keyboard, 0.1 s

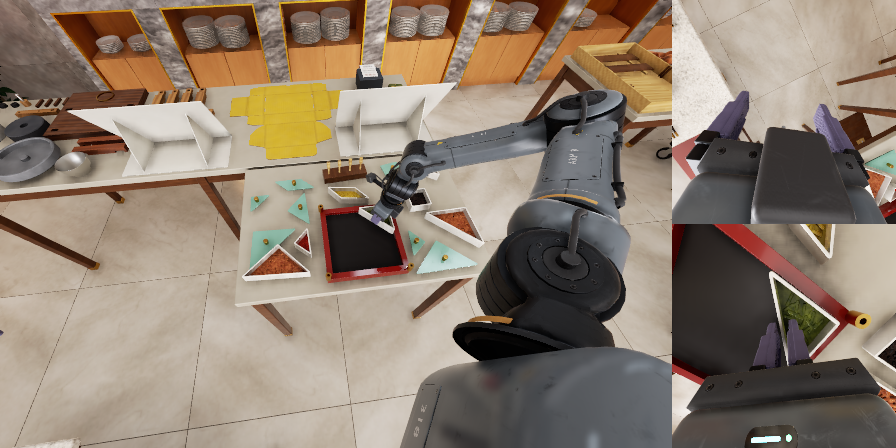R 139 717 466, -17 98 12, 61 0 79, 15. L -647 489 29, -44 87 24, 48 0 88, 94. Base. Head -61 58. Camera 774, 0 85 52, 100 0 0

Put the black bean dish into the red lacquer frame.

R> d6 r14 w5 e2 z5
